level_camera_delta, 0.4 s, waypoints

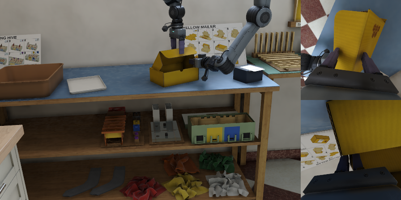R 226 424 1786, -45 12 89, -89 -1 -45, 16. L 136 347 1728, 0 100 0, -46 0 89, 70. Base. Camera 1392, -2 34 94, 100 5 0

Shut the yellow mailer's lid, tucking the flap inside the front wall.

R521495458500500500498 L501500500500500500499 B500500500
